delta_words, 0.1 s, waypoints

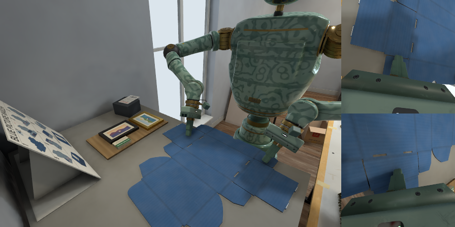R 59 457 641, -18 85 -50, -60 -50 -63, 0. L 326 455 458, -52 83 -19, -63 -21 75, 0. Base. Camera 474, -3 48 88, 100 5 0

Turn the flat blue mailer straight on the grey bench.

R left 3 down 4 near 2 cw 1 tipright 1 open 1 L right 18 down 5 away 35 tipaway 1 tipright 1 B500500500
